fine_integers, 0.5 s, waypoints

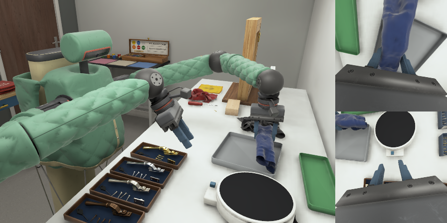R 650 -200 185, 55 15 -82, 27 -96 0, 40. L 847 75 114, 6 1 -100, -99 -10 -6, 49. Base. Camera 893 -823 558, -41 82 -39, 89 45 0
65030,-19963,18515,-28960,-3920,-9145,3972,84657,7486,11418,-22894,20804,-556,4932,0,0,0

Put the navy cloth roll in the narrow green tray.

65013,-19969,18549,-28958,-3925,-9152,3972,87333,6976,11465,-22661,20578,-1050,4081,18,1,0
